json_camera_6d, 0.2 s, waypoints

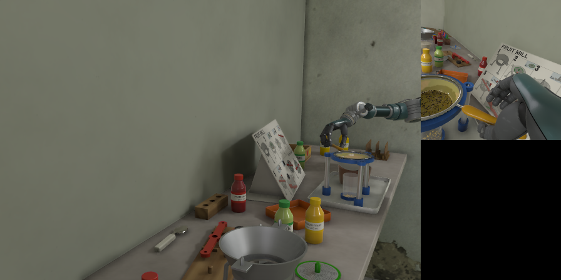R 506 20 1680, -18 92 -35, -92 -28 -27, 38, tips 15 20 124, 21 73 125, 4 73 125, -12 74 122, -28 76 109. Base. Camera 540, -1 -98 -20
{"arm": {"position": [0.506, 0.020, 1.680], "rotation": [0.350, -0.276, -0.895, -0.920, -0.280, -0.274], "gripper": 0.038, "thumb": [0.015, 0.020, 0.124], "index": [0.021, 0.073, 0.125], "middle": [0.004, 0.073, 0.125], "ring": [-0.012, 0.074, 0.122], "little": [-0.028, 0.076, 0.109]}, "base": [0.000, 0.000, 0.000]}

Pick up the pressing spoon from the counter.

{"arm": {"position": [0.511, -0.002, 1.688], "rotation": [0.351, -0.277, -0.895, -0.920, -0.280, -0.274], "gripper": 0.038, "thumb": [0.015, 0.020, 0.124], "index": [0.021, 0.073, 0.125], "middle": [0.004, 0.073, 0.125], "ring": [-0.012, 0.074, 0.122], "little": [-0.028, 0.076, 0.109]}, "base": [0.000, 0.000, 0.000]}
